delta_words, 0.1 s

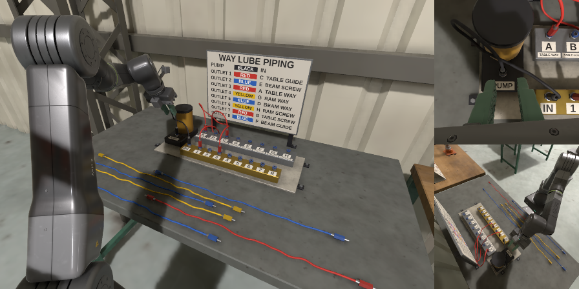R -191 386 866, 23 88 42, 93 -7 -36, 24. Base. Camera 1356, 0 53 85, 100 0 0

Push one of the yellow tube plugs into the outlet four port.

R right 13 up 25 near 21 tipnear 7 ccw 5 tipright 2 B500500500
